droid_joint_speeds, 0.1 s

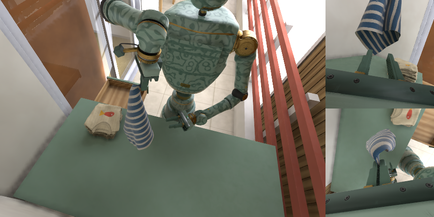R joints 130 19 -102 72 161 -130 155, 497 -136 1356, 9 -13 -99, -84 -55 -1, 3. L joints 11 22 -51 93 0 27 6, 411 -30 1008, 57 -78 26, -80 -59 -1, 33. Torso joints 435. Base. Camera 886 12 1811, -57 -11 -82, -25 97 5

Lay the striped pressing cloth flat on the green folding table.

[0.12, -0.08, -0.04, -0.03, 0.05, -0.04, 0.07, 0.97, 0.23, -0.49, -0.03, -0.79, -0.29, 1.00, -0.35, 0.70, 0.000, 0.000, 0.000, 0.00]
